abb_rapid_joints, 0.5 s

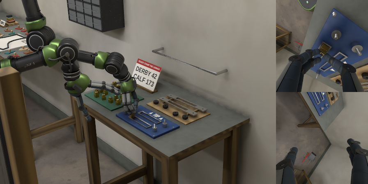R joints 2 -31 134 0 -102 0, 362 -231 229, 67 -2 -74, 74 -2 67, 126, tips 0 -75 146, 12 74 147, -12 74 147. L joints -21 2 78 -26 -60 -88, 503 61 44, 12 -37 -92, 58 78 -23, 6, tips 0 12 145, 12 -13 146, -12 -8 145. Torso joints 825. Base. Camera 348 -1615 888, 10 91 -41, 99 -13 -4
T_ROB_R: MoveAbsJ [2.2,-30.6,134.5,0.0,-101.6,-0.4], vmax, fine, tool0;
T_ROB_R: g_MoveTo 126.1;
T_ROB_R: Set_thumb [0.0,-74.9,145.6];
T_ROB_R: Set_index [11.5,73.7,146.7];
T_ROB_R: Set_middle [-11.5,73.7,146.7];
T_ROB_L: MoveAbsJ [-20.7,1.5,78.1,-25.6,-59.5,-87.9], vmax, fine, tool0;
T_ROB_L: g_MoveTo 5.8;
T_ROB_L: Set_thumb [0.0,12.0,144.6];
T_ROB_L: Set_index [11.5,-13.3,146.2];
T_ROB_L: Set_middle [-11.5,-8.5,145.0];
Set_torso [824.9];
Set_base [0.0,0.0,0.0];

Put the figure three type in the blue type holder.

T_ROB_R: Set_index [11.5,73.6,146.8];
T_ROB_R: Set_middle [-11.5,73.6,146.8];
T_ROB_L: MoveAbsJ [-20.4,1.4,77.7,-25.7,-58.9,-87.9], vmax, fine, tool0;
T_ROB_L: g_MoveTo 8.8;
T_ROB_L: Set_thumb [0.0,14.4,145.0];
T_ROB_L: Set_index [11.5,-15.5,146.4];
T_ROB_L: Set_middle [-11.5,-11.0,145.0];
Set_base [0.0,-0.1,0.0];
